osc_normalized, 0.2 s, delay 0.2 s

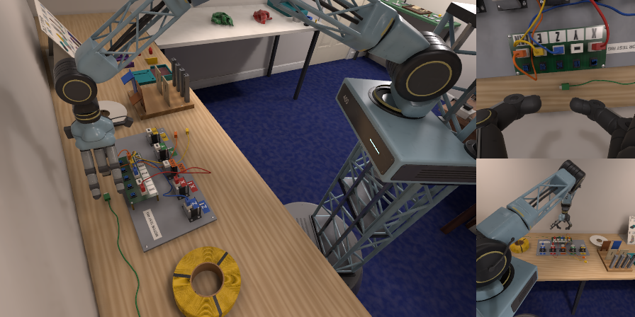R 891 29 134, -1 0 -100, -33 95 0, 41, tips 0 -33 157, 30 124 157, 0 31 160, -30 124 157. Base. Camera 601 589 762, -14 -68 -72, -99 7 12

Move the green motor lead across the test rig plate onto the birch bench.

[0.026, 0.035, -0.188, 0.006, -0.001, -0.067, 0.46, 0.000, 0.000, 0.000, 0.000, 0.000, 0.000, 0.000, 0.000, 0.000, 0.000, 0.000, 0.000, 0.000, 0.000, 0.000]
